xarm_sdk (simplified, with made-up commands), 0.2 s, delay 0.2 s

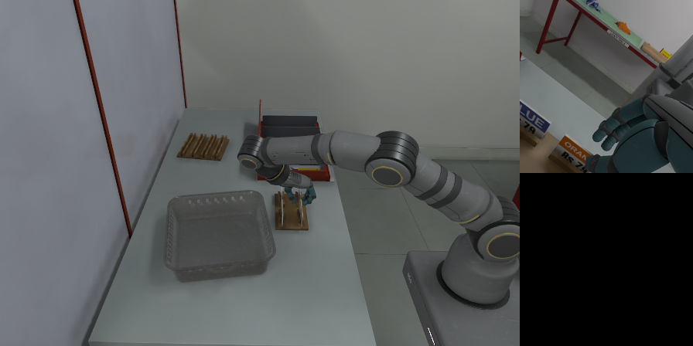R 433 -229 82, -7 -20 -98, -100 1 7, 14, tips 13 26 104, 20 53 106, 5 53 105. Base. Camera 523 619 731, 1 -83 -55, -100 -2 0
arm.set_servo_cartesian([433.3, -228.9, 81.9, 176.1, -11.5, -90.0])
arm.set_gripper_position(153)
arm.move_thumb(12.6, 25.9, 104.4)
arm.move_index(19.8, 52.7, 105.6)
arm.move_middle(5.1, 53.2, 105.4)
base.move(0.0, 0.0, 0.0)

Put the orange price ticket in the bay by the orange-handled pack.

arm.set_servo_cartesian([425.2, -234.6, 66.7, 176.1, -11.5, -90.0])
arm.set_gripper_position(158)
arm.move_thumb(12.6, 25.2, 104.7)
arm.move_index(20.0, 52.9, 105.8)
arm.move_middle(5.0, 53.4, 105.5)
